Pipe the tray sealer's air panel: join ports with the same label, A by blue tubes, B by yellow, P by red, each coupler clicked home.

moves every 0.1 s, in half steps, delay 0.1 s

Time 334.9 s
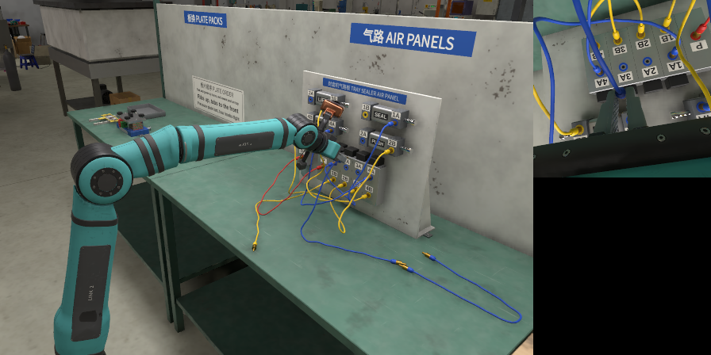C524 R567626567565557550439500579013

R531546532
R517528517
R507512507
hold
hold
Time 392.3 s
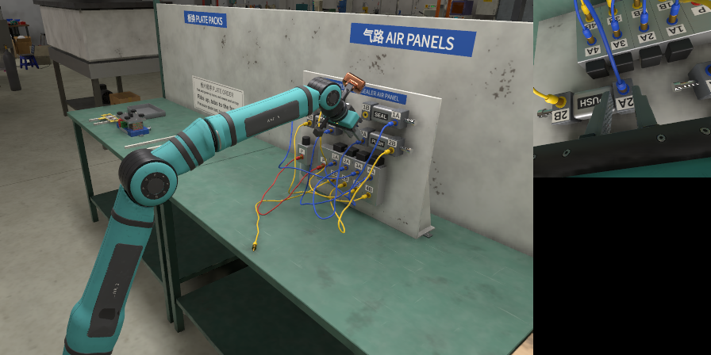C524 R574604571556571543439500580028

R419428442500526498500
R416434439500538498500
R410440436500546498500
R408444436500550498500
R406448435500552498500
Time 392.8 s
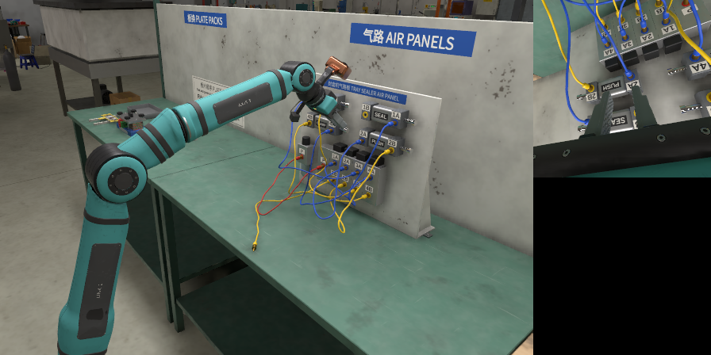C524 R557591559566570528461500592028

R404452437500552498500
R400456436500554498500
R398460436501554496500
R396466436499554496500
R394474435498552498500
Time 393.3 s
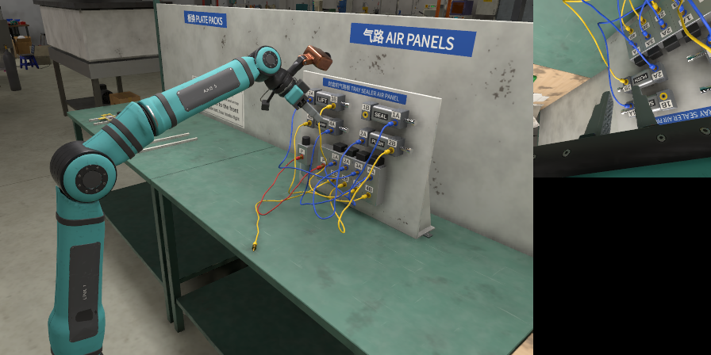C524 R536582546573568501500500600028

R392490439498552498500
R391508441498552498500
R396532448498552498500
R403554455498554500500
R415576466498554500500
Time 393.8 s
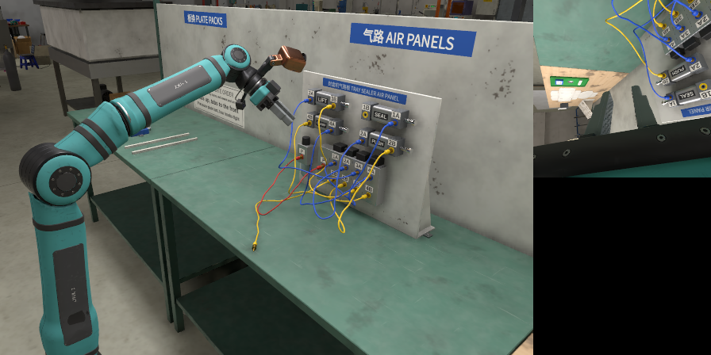C524 R515587535570567474535499594028

R428592474498554500500
R441604481498552500500
R452610487498552500500
R461614493498552500500
R468618498498552502500
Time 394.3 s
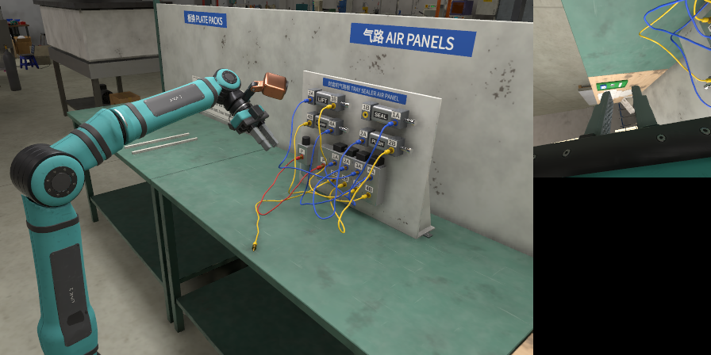C524 R505608532557566451566499575028

R473620501498554502500
R477620502498554502500
R477620502498554502500
R477618502498552502500
R477618502498552500500
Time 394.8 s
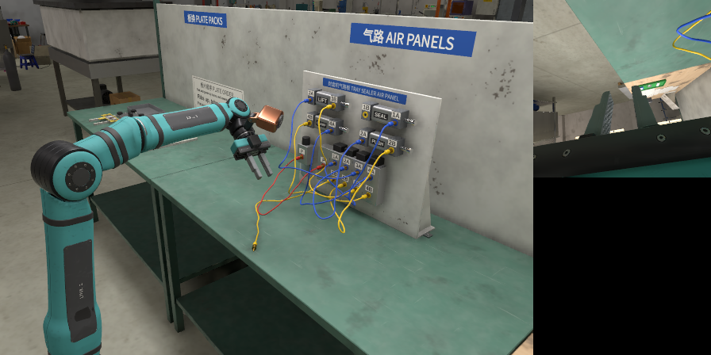C524 R501630533538565434587500550028

R478616500498552500500
R478618500498552500500
R476616497498552502500
R476616496498552502500
R477616492498552502500
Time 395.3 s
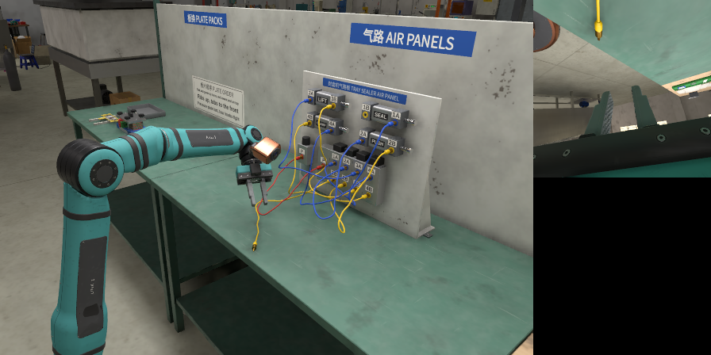C524 R496656533510564424599500513028

R482606488498550502500
R485588485498544502500
R488560488500532500500
R491532492500518500500
hold
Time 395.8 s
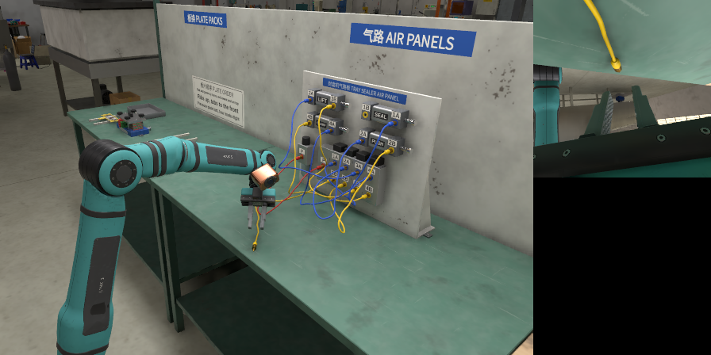C524 R494670531492563423599500489028

hold
hold
R500512490
R497526481
R497540475500498500500
R495546473500496500500
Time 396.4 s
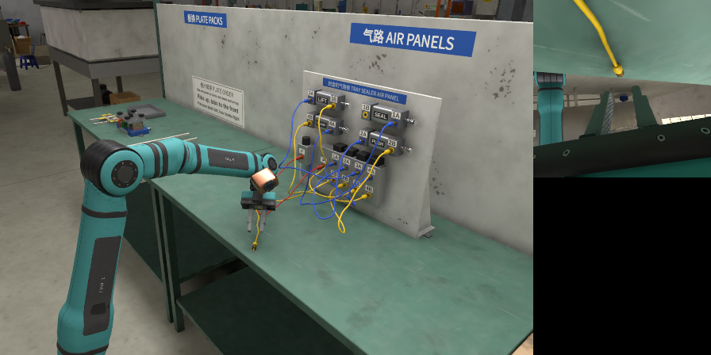C524 R494673530491563423599500488028

R496544479
R497538485
R500526492502498500500
R499516496
hold
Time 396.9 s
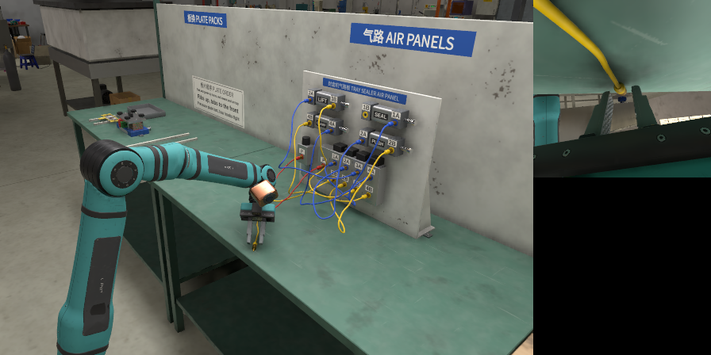C524 R493682526492563423599500490028

R498502498
hold
R498498498500500500472
hold
hold
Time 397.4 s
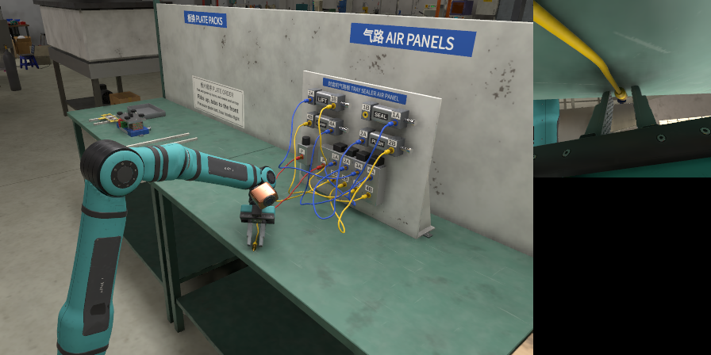C524 R493682526492563423600500490013

hold
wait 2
R499484504
R502470509
R508454500
R517444485500498500500
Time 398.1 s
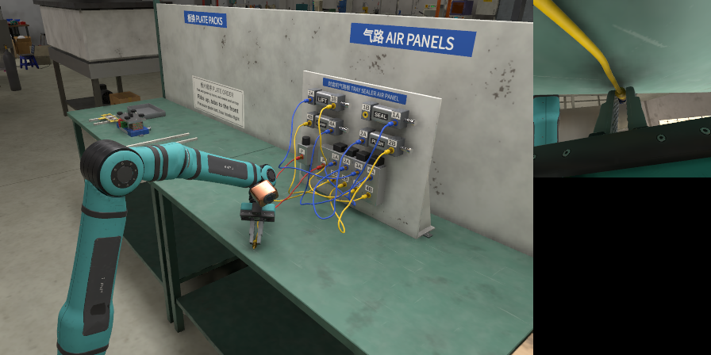C524 R494678527492563423600500490013

R529442457500490500500
R539444432500480500500
R547450413500468500500
R552452406500458498500
R552450406500452498500
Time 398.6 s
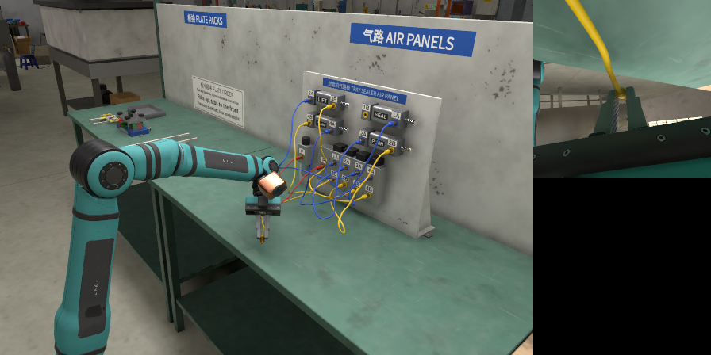C524 R503668513505563423600501507013

R554448408500448498500
R553442412498448498500
R554436419498446498500
R552426428500446498500
R552416439500446498500
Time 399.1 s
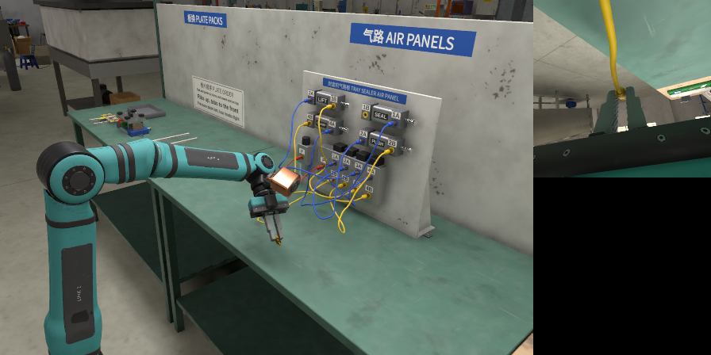C524 R514656497532563430591501542013

R548406452500446498500
R546400464500446498500
R543394480500448498500
R538390491500448498500
R537388507500448498500
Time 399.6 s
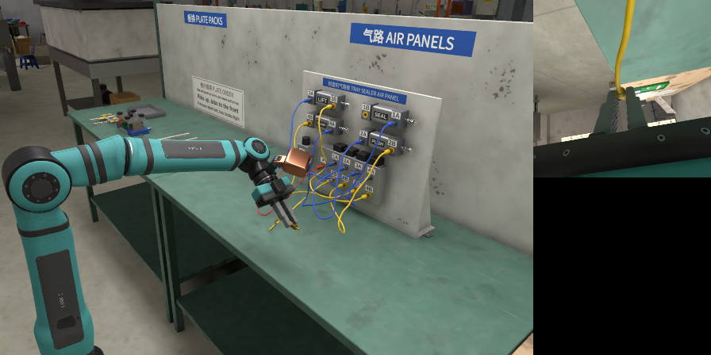C524 R522638492552564443573501568013

R533388519500446498500
R532390533500446498500
R529392542500446498500
R526396554500448498500
R525398560500448498500
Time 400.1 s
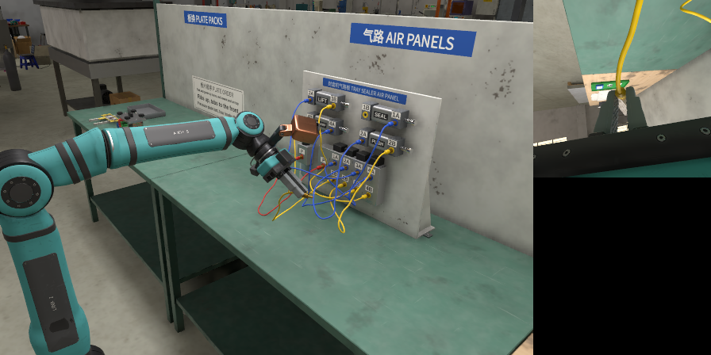C524 R529617498569564466544501590013

R522400567500448498500
R521404573502446500500
R520408577502446500500
R523412582502446500500
R527416584502448498500
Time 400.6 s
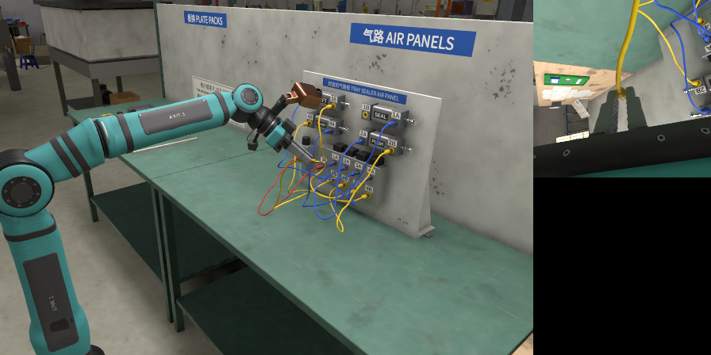C524 R533599513576564492510501600013

R532420588502448498500
R536428590502448498500
R539432593502446498500
R545442596502446500500
R551448597502446500500
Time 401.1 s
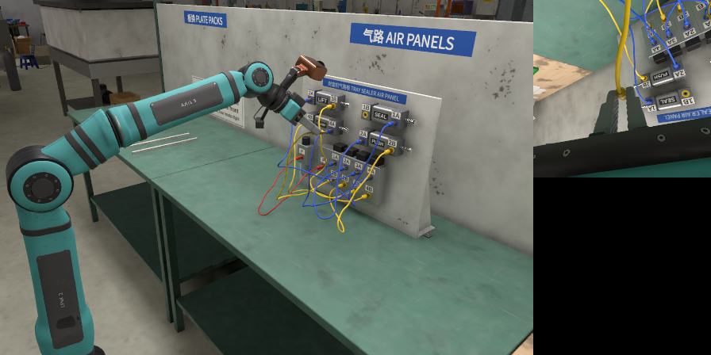C524 R541584532574564522471501596013

R557458596502448500500
R561466597502448498500
R565474596502454498500
R568480592502462498500
R571486589502474500500
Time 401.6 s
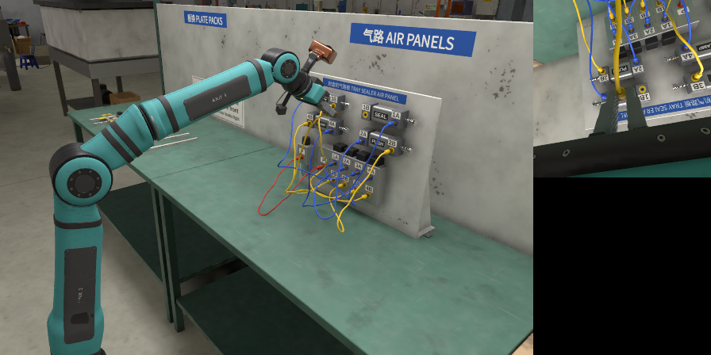C524 R554578551563564544442501582013

R574492583
R576500580
R578506574
R568510562
R554510547
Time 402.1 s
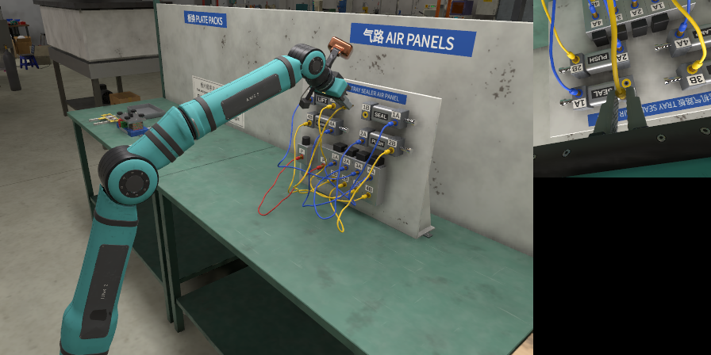C524 R568579566561564547439500579013

R532506526
hold
R504498501
hold
hold
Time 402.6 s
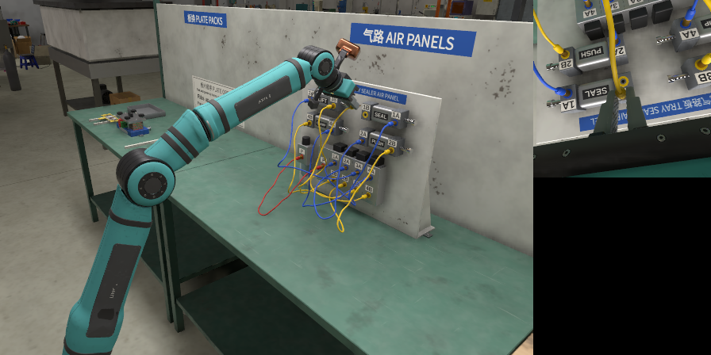C524 R572580569561564547439500579013

hold
hold
R500512500
R502526502
R507538505
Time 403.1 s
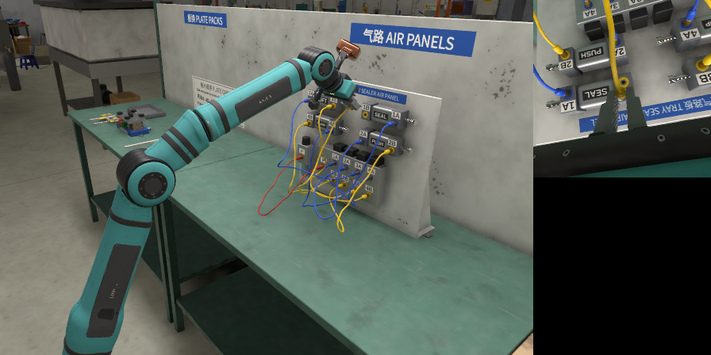C524 R573583570561564547439500579013

R509538506
R513532509
R513522509
R515514509
R515506509
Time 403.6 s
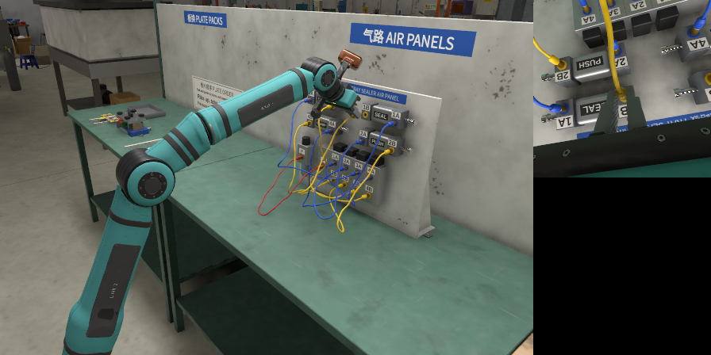C524 R575589572561564547439500579013

R515500509
R513498509
R513496509500500498500
R511496506
R511496506
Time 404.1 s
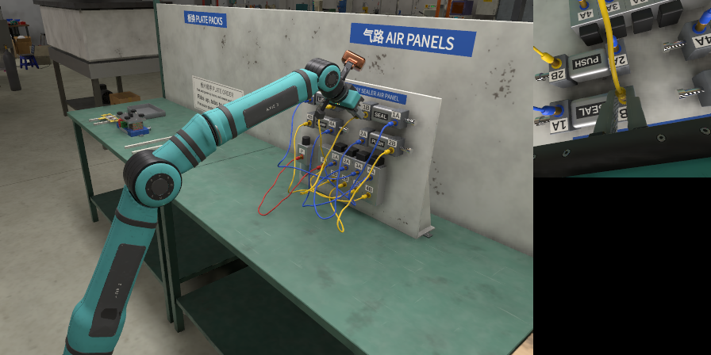C524 R578589574561563547439500579013

R511498506
hold
R507498503
hold
hold
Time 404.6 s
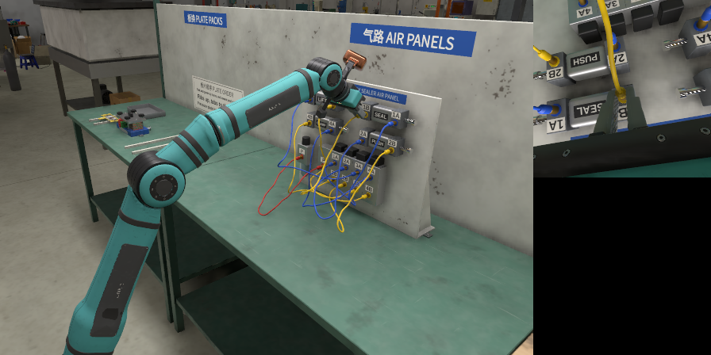C524 R579589575561564547439500579013

hold
hold
hold
R506500503
R509500506
R515502509
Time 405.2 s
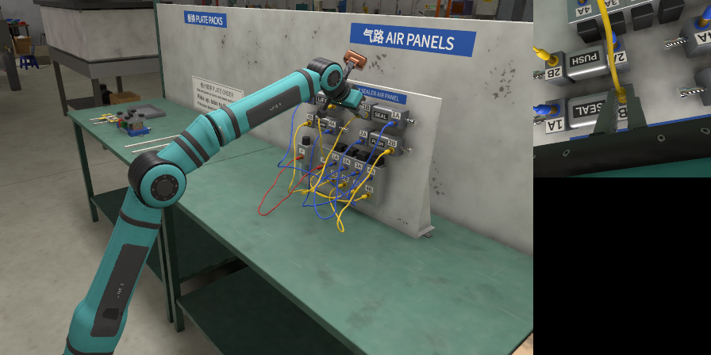C524 R579589575561564547439500579013

R520504514
R522504514
R522504514
hold
hold
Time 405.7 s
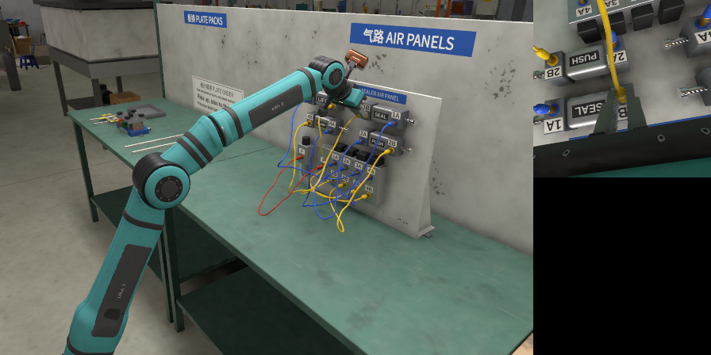C524 R580589576560565546439500579013

hold
R516506511
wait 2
R504502503
R497498495
R495498495
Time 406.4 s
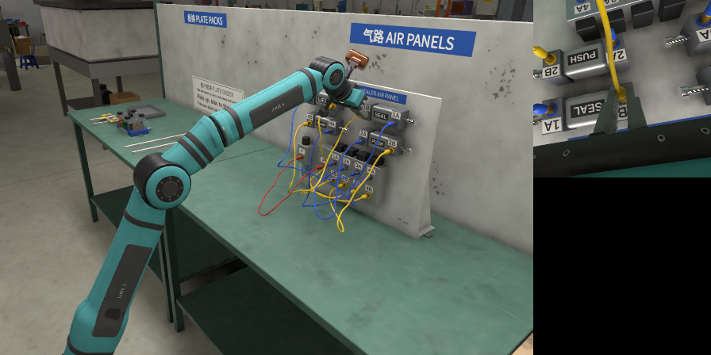C524 R581589576561564547439500579013

R495496495
R495496495
hold
hold
R495496495500500500515
hold
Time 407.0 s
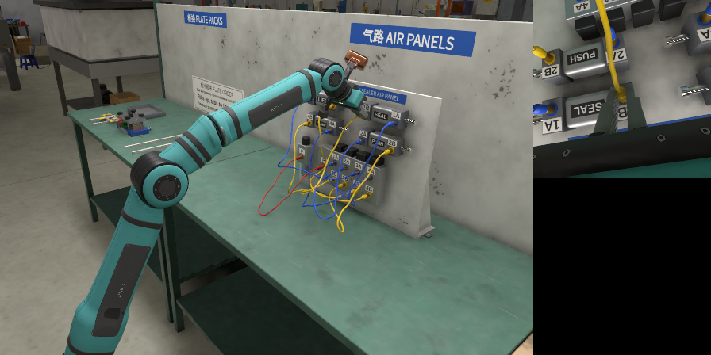C524 R581589576562563547439500579013

hold
hold
R493492493
R481478484
R461460468
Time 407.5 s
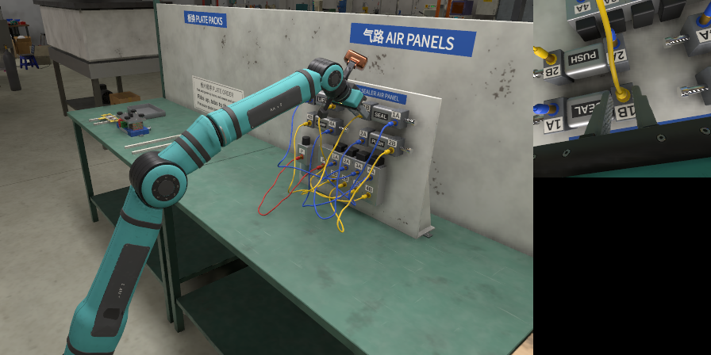C524 R580588575562563547439500579028

R441440454
R427428443
R420424438
R417424435
R415428433
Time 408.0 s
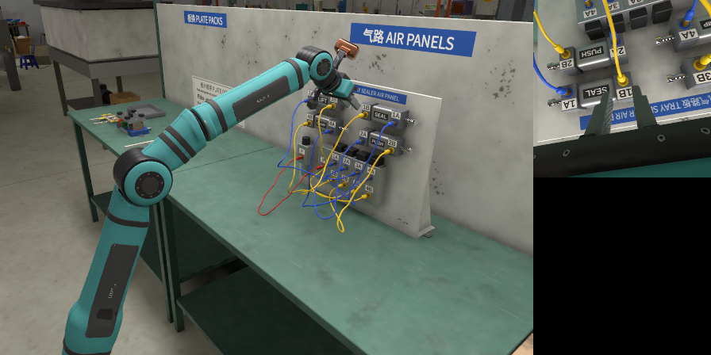C524 R568577566562563547439500579028

R413430433
R411434430
R417442435
R429452446
R449468460
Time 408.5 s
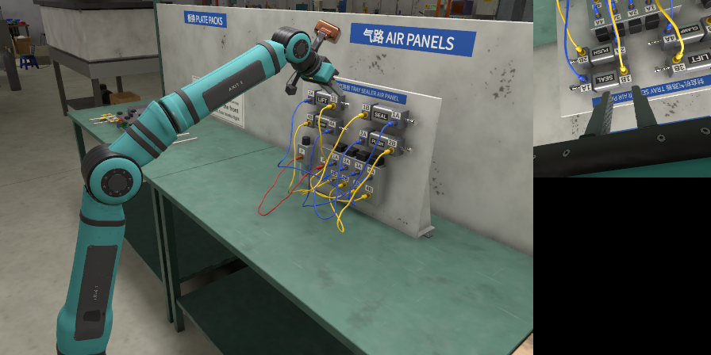C524 R551564553562563547439500579028

hold
R486490489
hold
R496496497
hold
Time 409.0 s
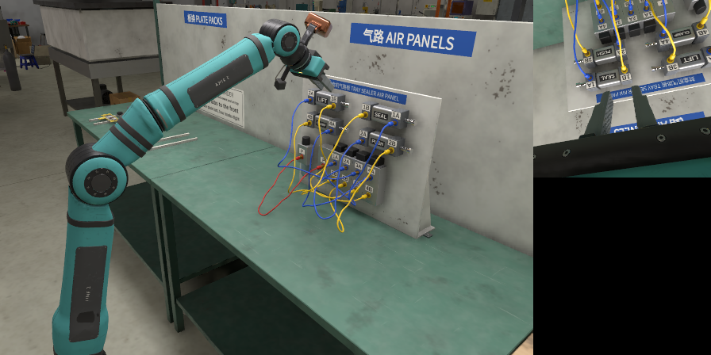C524 R547561550562563547439500579028

hold
hold
hold
hold
hold
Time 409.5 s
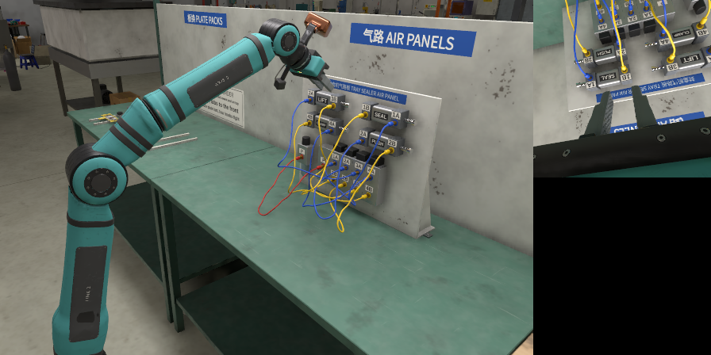C524 R546561550562563547439500579028

hold
hold
hold
hold
hold
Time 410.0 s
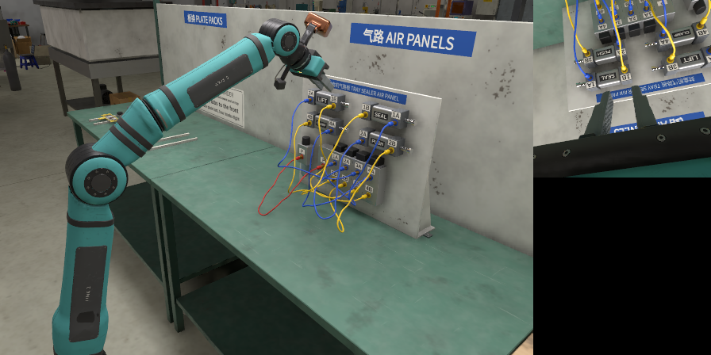C524 R546561550562563547439500579028

done
